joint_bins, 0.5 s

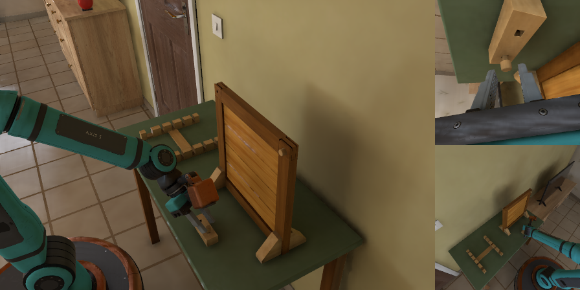R joints -14 -14 141 -56 37 91, 539 2 762, 53 -38 -76, 58 82 0, 32. Base. Camera 572 -732 1585, 1 80 -60, 100 -6 -5

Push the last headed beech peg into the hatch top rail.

129 128 128 128 127 128 1 128 128 128
